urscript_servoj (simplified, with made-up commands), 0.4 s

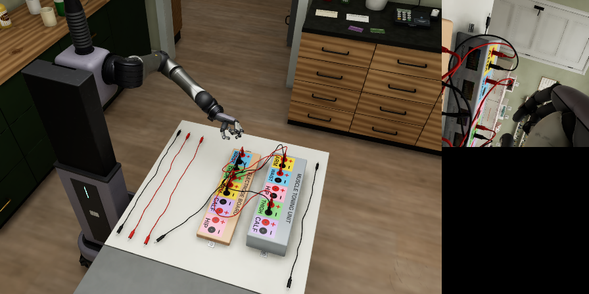R joints 71 -9 -69 124 -32 11 93, 110 -559 159, -75 -38 -54, 31 -92 22, 10, tips 15 23 90, 14 55 92, 6 36 62, -8 34 56. Torso joints 825. Base. Camera -942 -895 1185, 68 25 -69, 35 -94 1
servoj([1.2313, -0.1568, -1.2076, 2.1724, -0.5650, 0.1928, 1.6171])
rq_move(224)
set_thumb([0.015, 0.023, 0.090])
set_index([0.014, 0.055, 0.092])
set_middle([0.006, 0.036, 0.062])
set_ring([-0.008, 0.034, 0.056])
set_torso([0.825])
set_base([0.000, 0.000, 0.0000])

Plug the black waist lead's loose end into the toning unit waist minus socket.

servoj([1.0915, -0.0293, -1.1237, 2.3206, -0.4246, 0.4537, 1.6338])
set_index([0.014, 0.056, 0.092])
set_ring([-0.008, 0.034, 0.055])
